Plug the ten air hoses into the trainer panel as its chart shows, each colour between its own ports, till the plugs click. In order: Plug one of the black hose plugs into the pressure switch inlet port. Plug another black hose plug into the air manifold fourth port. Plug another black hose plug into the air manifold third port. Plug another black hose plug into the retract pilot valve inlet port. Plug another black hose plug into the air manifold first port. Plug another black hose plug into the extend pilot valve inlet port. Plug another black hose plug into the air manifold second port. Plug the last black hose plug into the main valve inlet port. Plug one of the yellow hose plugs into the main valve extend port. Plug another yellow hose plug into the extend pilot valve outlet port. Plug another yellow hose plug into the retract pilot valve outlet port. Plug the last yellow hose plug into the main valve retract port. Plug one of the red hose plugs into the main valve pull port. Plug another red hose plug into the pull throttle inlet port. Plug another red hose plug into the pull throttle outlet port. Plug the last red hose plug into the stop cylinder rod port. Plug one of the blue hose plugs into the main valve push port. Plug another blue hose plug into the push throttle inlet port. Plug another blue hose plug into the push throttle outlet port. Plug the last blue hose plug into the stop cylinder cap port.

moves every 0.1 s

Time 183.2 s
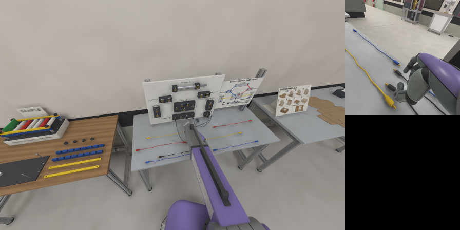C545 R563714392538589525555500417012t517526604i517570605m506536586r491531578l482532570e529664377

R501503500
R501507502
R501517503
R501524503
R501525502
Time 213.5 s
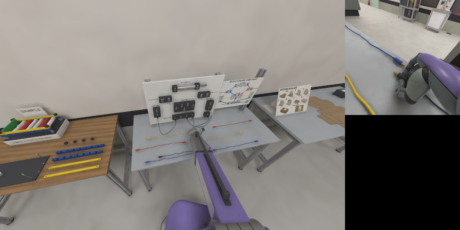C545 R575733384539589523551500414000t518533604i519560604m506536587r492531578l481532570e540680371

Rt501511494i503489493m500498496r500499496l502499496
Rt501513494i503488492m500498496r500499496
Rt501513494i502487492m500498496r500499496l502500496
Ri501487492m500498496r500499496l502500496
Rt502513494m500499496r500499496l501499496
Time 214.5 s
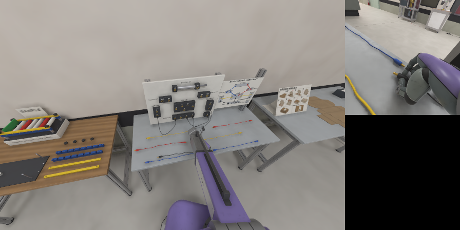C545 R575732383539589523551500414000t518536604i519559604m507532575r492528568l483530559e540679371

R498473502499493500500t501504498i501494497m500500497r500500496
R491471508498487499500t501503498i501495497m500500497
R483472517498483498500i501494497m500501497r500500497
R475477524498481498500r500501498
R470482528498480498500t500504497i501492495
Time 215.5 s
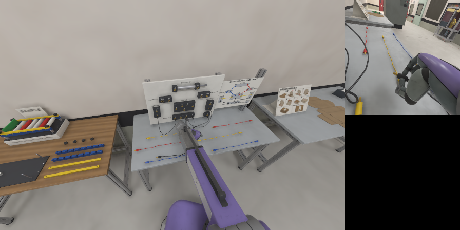C545 R551715406527589536590490457000t518536604i519559604m507533570r492529564l483531557e518666373

R468494531499479498500
R468494531499479497500
R469495531500479497500
R469495531500479497500
R469495531500479498500
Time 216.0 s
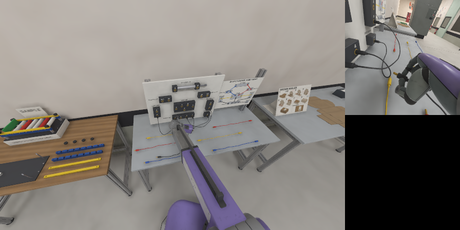C545 R535712422518589542598484491000t518536604i519559604m507533570r492529564l483531557e507666377

R470495533500479498500
R471496534501479497500
R475498533501481497500
R481500531501483498500
R488501527501487499500
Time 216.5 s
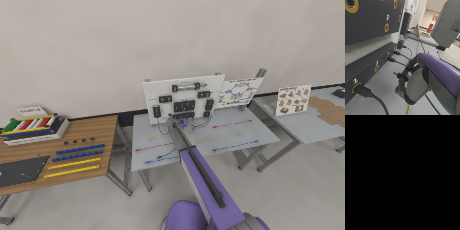C545 R522712439508589546595480522000t518536604i519559604m507533570r492529564l483531557e500667383

R494502523501491500500
R498501516
R500500507501498500500
Rt501505497i502492496r499500498
Rt500503498i501495497
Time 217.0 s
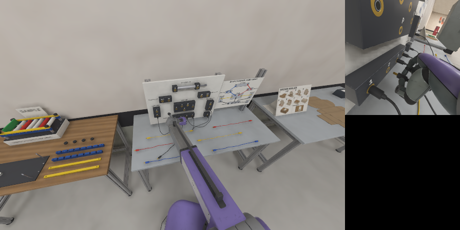C545 R521712444506588547594479528000t518536604i520559604m507533570r492529564l483531557e500668387

R501499499
hold
hold
R501499503500498498500
R501499507501495497500
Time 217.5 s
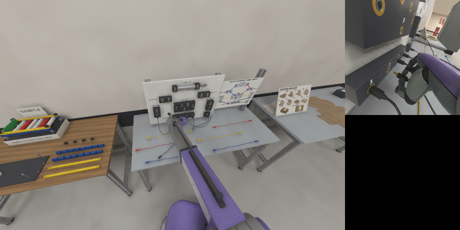C545 R521713445506588547593478529000t518536604i519560604m507533570r492529564l483531556e500668387

R500499508
R500498506
R499498505
R500498504
R500499503
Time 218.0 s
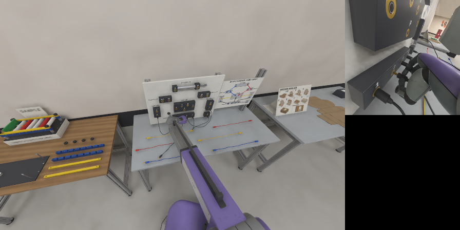C545 R520713448506588548592477531000t518536604i519560604m507533570r492529564l483531556e500669389

R500499502
R500499502
R500498502
hold
hold
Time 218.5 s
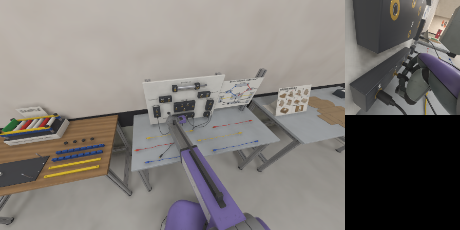C545 R520712449506588548592477531000t518536604i519560604m507533570r492529564l483531556e500669391

R500499500t501504498i501493496
Rt502505497i502492495
Rt502506497i502491495
Rt502507496i502490494
Rt502509495i502489493
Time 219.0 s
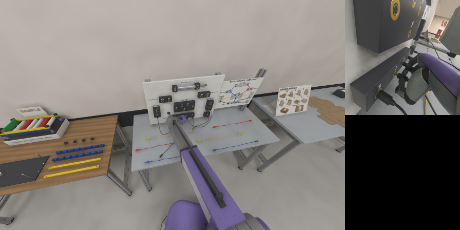C545 R520712450506588548592477531000t518536603i519559604m507533570r492529564l483531556e500669391

Rt502513492i503485490m500500501r500500499
R500499501t502514492i502484489
R499499502t502515492i501484489
R499499503t502513493i502486492m500500499
R499500504t502515491i503485490
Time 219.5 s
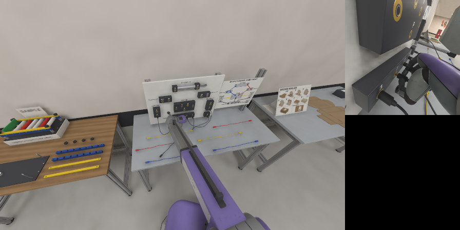C545 R520712450506588548592477531000t518536604i519558604m507533570r492529564l483531556e500669391

R499500505
R498500506
R498500507
R498500507
R498501507
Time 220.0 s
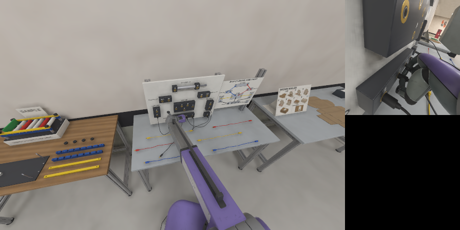C545 R519712452506587548592477531000t517536604i519558604m507533570r492529564l483531556e499669394

R498500506
hold
hold
R500500501
R501500498
R501500497
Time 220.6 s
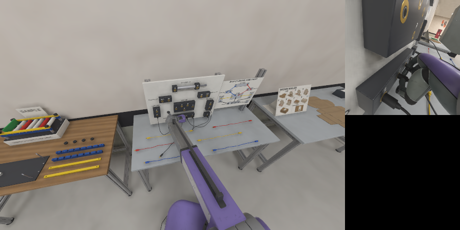C545 R519712452506587548592477531000t517536604i519558604m507533570r492529564l483531556e499669393

R501499496
hold
R501499497
hold
Rt501515490
hold
R501499498t500508495i501492495
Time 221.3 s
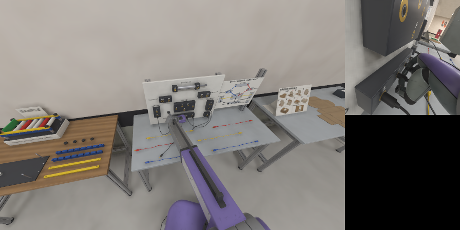C545 R520713451506588548592477531000t519536604i520558604m507533570r492529564l483531556e500669392

R501499499t500500501i500499500r500500501l500500501
R501499500t500499500i500501500r500500499l499500500
Rr500500499l501500500
R501499500t500499500r500500499l501500500
Rt500498500i500501500
Rt500495500i500505501m500500501r500500501l500500501
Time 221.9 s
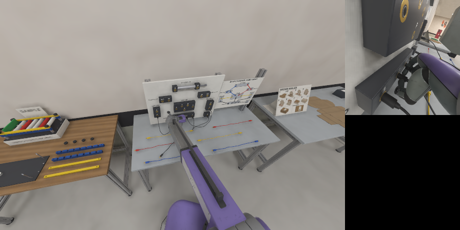C545 R520712452506588548592477531000t518533605i519561604m507533570r492529564l483531556e500669393

R500498499t500491500i499509501m500501508r499501506l500500502
R500496497t499492500i498509501m500502509l500500507
R500492494t499496499i498505500m500502509l500501510
R500488490i499501500m500503508r500501504l500501509
R500483485m500502507r500501503l500501506
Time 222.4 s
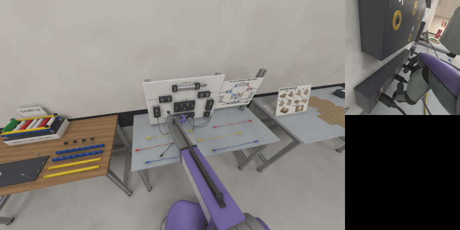C545 R519709449506588548592477531012t518525604i517570605m507535582r492530573l482531566e500667391

R500480476t500501500r500501503l500501502
R502478467r500501503l500501502
R504481463m499500502r500501503l500501502
R505486464
R504492473l500500502
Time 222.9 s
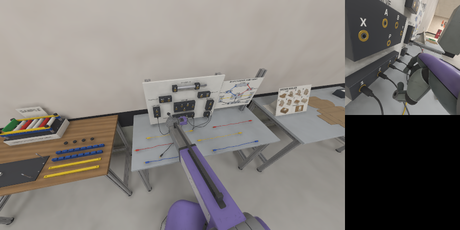C545 R521701434506587548592477531012t518526604i517569605m506536586r492532577l482532569e501659377

R502496486r500500501l500500502
hold
hold
R502498493499495500500
R502497486499490501500
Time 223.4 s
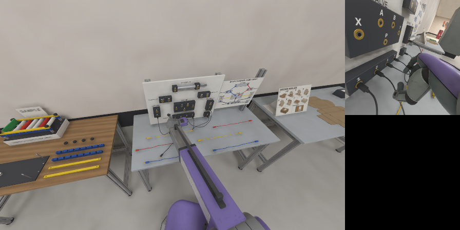C545 R521701431504588547591477535011t518526604i517569605m506536586r492532578l482532570e502658372

R500498478499485502500
R495500475500482502500
R491501475500480502500
R488502476499480502500
R487503476498480502500
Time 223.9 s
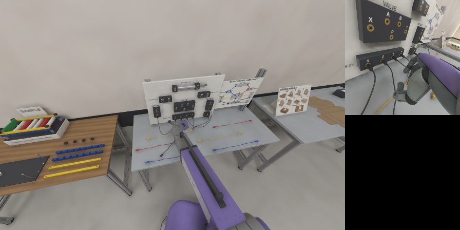C545 R516702420487588545576480561011t518526604i517569605m506536586r492532578l482532570e510657356

R487504476498479502500
R487504477499479503500
R486504478499479503500
R486504478498480502500
R486504478498480502500
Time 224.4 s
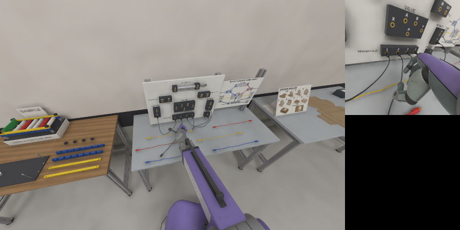C545 R508704408471589535551484584011t518526604i517569605m506536586r492532578l482532570e518657344

R486504478498480502500
R485504479498479502500
R485504479498479501500
R485504479497479501500
R485504479497479501500
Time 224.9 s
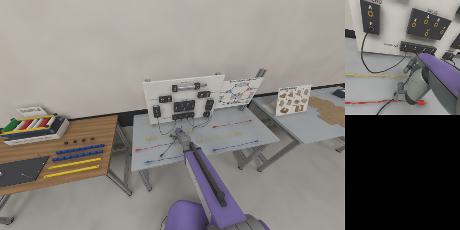C545 R501706398460590520520488597011t518526604i517569605m506536586r492532578l482532570e523658338

R483505479497479501500
R483505479498479501500
R483505479497479502500
R484504479497479502500
R483505480497479501500
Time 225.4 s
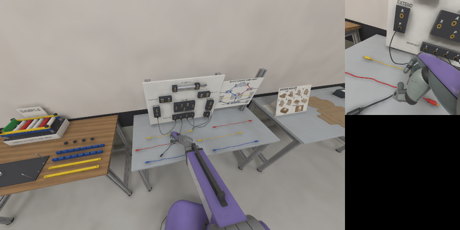C545 R492709387456590502487491599011t518526604i517569605m506536586r492532578l482532570e526659336

R483506480497479500500
R483506479497479501500
R483506479497479501500
R483507479497478500500
R483509480497478500500
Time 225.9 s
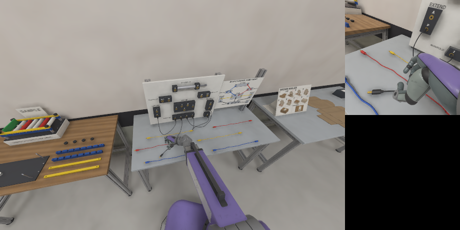C545 R484713377459590483453495588011t518526604i517569605m506536586r492532578l482532570e525661339

R484510480497479500500
R485513482498479500500
R486515484498479499500
R490519489498480499500
R494520493497482499500
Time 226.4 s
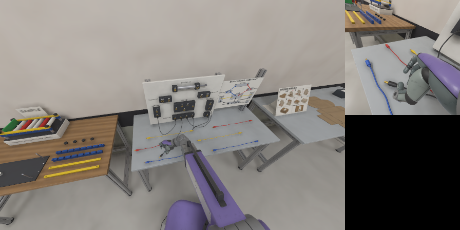C545 R478721369469590468427499568011t518526604i517569605m506536586r492532578l482532570e522667345

R498519498498485499500
R499515499498488500500
R500508500499493500500
hold
hold
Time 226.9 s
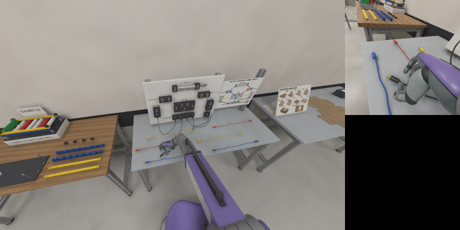C545 R477726368474589462418500557011t518526604i517569605m506536586r492532578l482532570e520672352

hold
R495504493
R491509487501500500500
R491513488
R495513492
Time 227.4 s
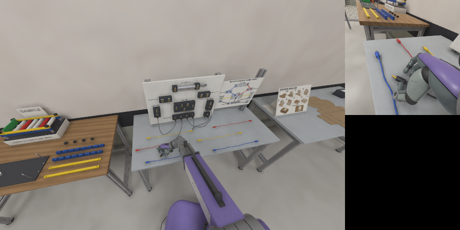C545 R474730365474589463418500557011t518526604i517569605m506536586r492532578l482532570e518675349

R498511497
R500508499
R501505500
R501503499
R501502499
hold
Rt499500500
hold
Ri499500501
Rt500504500i500498501
Rt500505500i500496500
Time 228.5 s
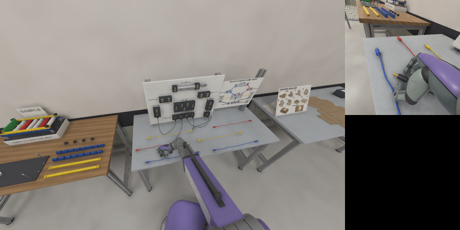C545 R474733365474589463418500557011t518526604i518569605m506536586r492532578l482532570e517678349

hold
Ri500496500
Ri500496500
Rt499503500i500496500
Rt499503500i501496500
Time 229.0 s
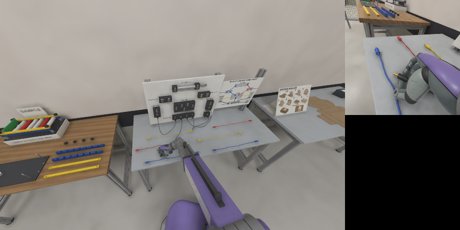C545 R474733365474589463418500557005t519530604i518563604m506536586r492532578l482532570e517678349

Rt499504500i501496500
Rt499504500i501496500
Rt499504500i500495499
Rt499504500i500498499
Rt499503499i500497498r500500499l501500500
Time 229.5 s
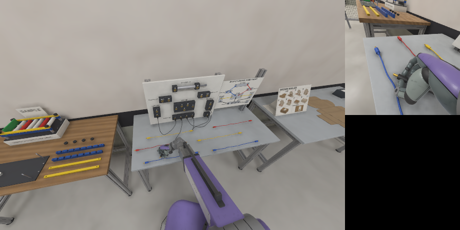C545 R474733365475589463418500557000t519533604i519558604m506536586r492532578l482532570e517678349

Rt499507497i501493496m501499497r500499496l501499497
Rt500509495i502490494m501498496l502499496
Rt500509495m500498496r500499496
Rm500498496r500499496l502500496
Rm500498496r500499496l501499496
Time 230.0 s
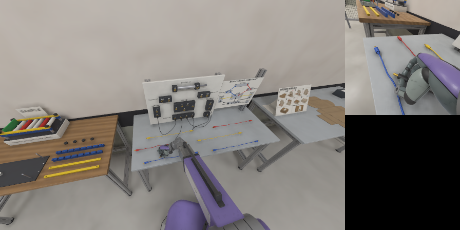C545 R474733365474589463418500557000t519535604i519558604m506534582r492530574l483531565e517678348

Ri502490494m500499496r500499496l501499496
Rm500499496r500499496l501499496
R501500500t499508495m500499496r500499496l501500497
R501494500m500499496r500499496l500500497
R501487500500501500500m500499496r500499496
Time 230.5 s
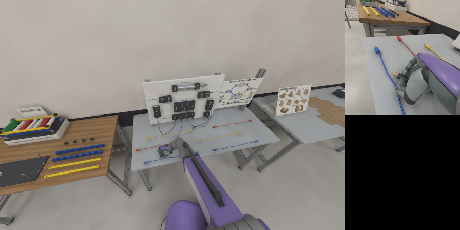C545 R474733365474589463418500557000t519535604i519558604m507532576r492529568l484530559e517678348

R502479500500505500500t500507496i502491495m500500497r500500496l500501498
R504474502500510500500t499504497i501493496m500500497r500500496
R508472507499515500500t500503498i501494497m500501498
R512474513499518499500r500501498l501500501
R516477517499520499500t500504497i502493496
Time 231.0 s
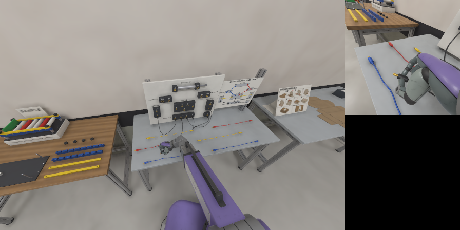C545 R477721368469589467430501571000t518535604i519559605m507532571r492529565l483531557e520668344

R518480520499520499500t500505497i502492495m500500499
R519482521499521500500t500506496i502491494
R520483522500520499500t500507496i501490494r499500498
R520484522500520499500t500508495i501489493
R520485523499520499500m500500499
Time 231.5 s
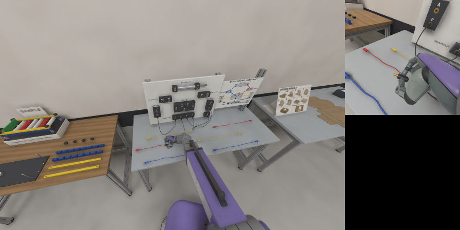C545 R485713378461589478458504591000t518535604i519558604m507532571r492529565l483531557e525660342

R520486523499521500500l501500500
R520487522499521500500r500500498l500501500
R520486522499520499500
R521486523499520499500
R521487524499520499500
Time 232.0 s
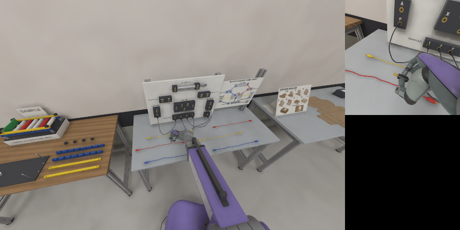C545 R495706390455589490491506599000t518536604i519558604m507532570r492529564l483532556e527654344

R520488523499521500500
R520488523499521500500
R520488523500520500500
R520488523500520500500
R520488523499520500500
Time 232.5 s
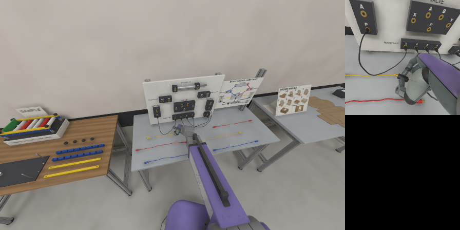C545 R504700403454589504525508597000t518536604i519558604m507532570r492529564l483532556e528649348

R520488523499521500500
R520488524499521499500
R520489524499521500500
R519488524499520500500
R519488524499520500500
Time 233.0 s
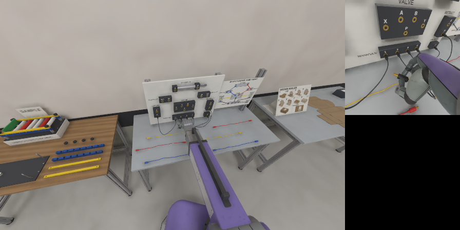C545 R514695415457588518556511582000t518536604i519558604m507532570r492529564l483532556e527644357

R519489524499521500500
R519489525499521500500
R518489525499521500500
R517489525499521500500
R517489526499521501500
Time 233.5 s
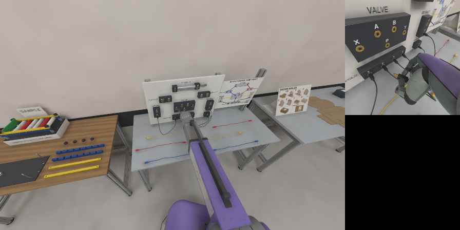C545 R523690428464588530580513558000t518536604i519558604m507532570r492529564l483532556e524640369

R516490528500520501500
R514493528500520501500
R508495526500518500500
R504497523500515500500
R500500520500511500500
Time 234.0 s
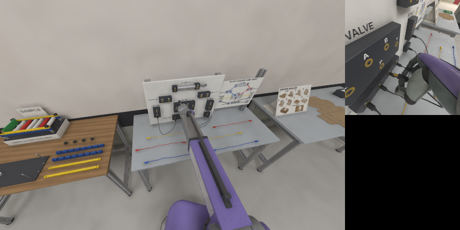C545 R528687441474588539594514530000t518536604i519558604m507532570r492529564l483532556e520637385

R499501517500507500500
R498501510t500505497i502492495l501499501
Rt499503498i501494497
R501499499m500500501
Rt500503498m500500502r500500499l501500502
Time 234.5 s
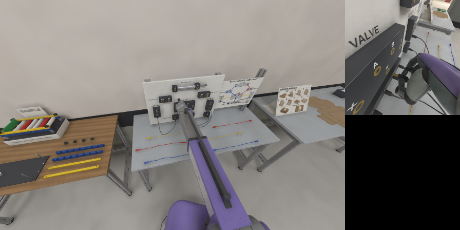C545 R528687446476588541596514524000t518536604i519559605m507532570r492529564l483531556e518638391

Ri501493496
hold
hold
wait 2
Rm500501501r499501500l500500502
R500498500500501501500
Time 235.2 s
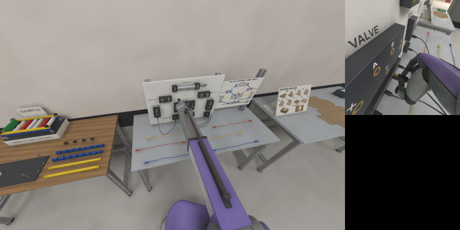C545 R528687446476588541596514524000t518535604i519559605m507532572r492529565l483531557e518638391

R499497504499502502500
R498497507499503502500
R499498507
R499499505
R500499504
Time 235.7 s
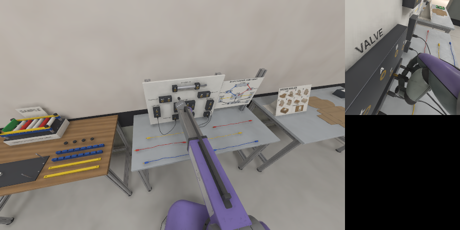C545 R527687449476588540596517521000t518535604i519559605m507533572r492530566l483531558e517637395

R500499503
R500499503
R500499502
R500498502
R500498501
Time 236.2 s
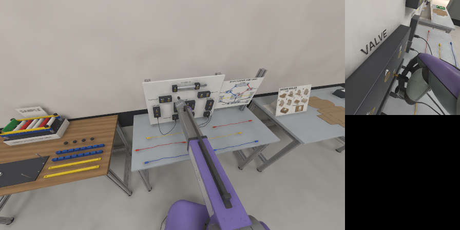C545 R527687451476588540596517521000t518535604i519559605m507533572r492530566l483531558e517637396

hold
hold
R501499500t500504497i502492495l501500501
R500499501t500506497i502490494r500500498
R500499502t500507496i502489493m500500499l501500500
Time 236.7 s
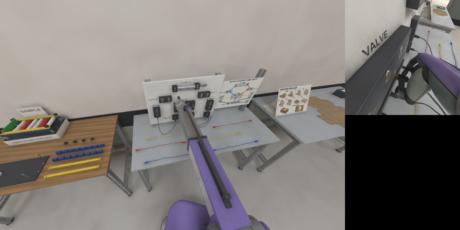C545 R526687451476588541596517521000t518535604i519558605m507533572r492530566l483531558e517637397

R499499503t500509495i502488492m500500498r500499497
R499499504t501511494i503487491l501500499
R498499505t502512493i503486490
R498499506t502514492i501485490
R498499506t503515490i503484489
